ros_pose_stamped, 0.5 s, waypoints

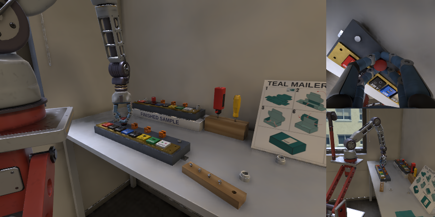R 569 -318 65, 1 -1 -100, -25 -97 0, 0, tips 19 -6 145, 18 7 145, -18 6 145, -18 -7 145. Camera -221 -188 324, 88 -39 -25, -41 -91 -1
pose: {position: {x: 0.5688, y: -0.3179, z: 0.0646}, orientation: {x: 0.992, y: -0.124, z: 0.004, w: 0.003}}
gripper: {position: 0.0000}
thumb: {thumb_x: 0.0193, thumb_y: -0.0061, thumb_z: 0.1448}
index: {index_x: 0.0184, index_y: 0.0074, index_z: 0.1453}
middle: {middle_x: -0.0184, middle_y: 0.0056, middle_z: 0.1452}
ring: {ring_x: -0.0184, ring_y: -0.0066, ring_z: 0.1452}

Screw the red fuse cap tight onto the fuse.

pose: {position: {x: 0.5687, y: -0.3178, z: 0.0655}, orientation: {x: 0.773, y: -0.635, z: 0.004, w: 0.001}}
thumb: {thumb_x: 0.0181, thumb_y: 0.0026, thumb_z: 0.1406}
index: {index_x: 0.0184, index_y: -0.0096, index_z: 0.1369}
middle: {middle_x: -0.0184, middle_y: -0.0099, middle_z: 0.1368}
ring: {ring_x: -0.0184, ring_y: 0.0097, ring_z: 0.1370}
